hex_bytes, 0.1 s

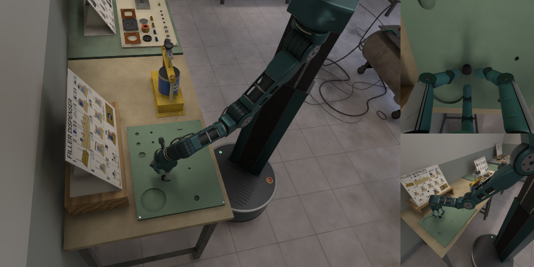R -4 1145 625, 0 100 0, 97 0 -24, 34, tips 0 -25 152, 22 13 152, -22 13 153. Base. Camera 1974, 11 80 59, 99 -13 0

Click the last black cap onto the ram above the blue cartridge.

7F87F185C800800800C62800800800800800800800800800800800800
